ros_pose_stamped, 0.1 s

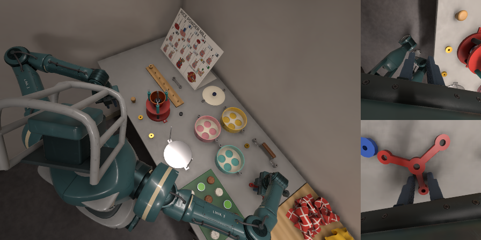R 333 -637 12, 0 0 -100, -99 -16 0, 26. L 301 202 181, 0 0 -100, 71 -70 0, 25. Base. Camera 9 -249 1020, 42 13 -90, 46 -88 9
right_pose: {position: {x: 0.3331, y: -0.6368, z: 0.0121}, orientation: {x: 0.760, y: -0.649, z: 0.000, w: 0.002}}
right_gripper: {position: 0.0260}
left_pose: {position: {x: 0.3010, y: 0.2018, z: 0.1814}, orientation: {x: 0.922, y: 0.386, z: 0.002, w: 0.000}}
left_gripper: {position: 0.0250}
base: {forward: 0.0000, left: 0.0000, turn_left: 0.000}

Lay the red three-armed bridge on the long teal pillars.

right_gripper: {position: 0.0000}
left_pose: {position: {x: 0.3011, y: 0.2018, z: 0.1814}, orientation: {x: 0.922, y: 0.386, z: 0.002, w: 0.001}}
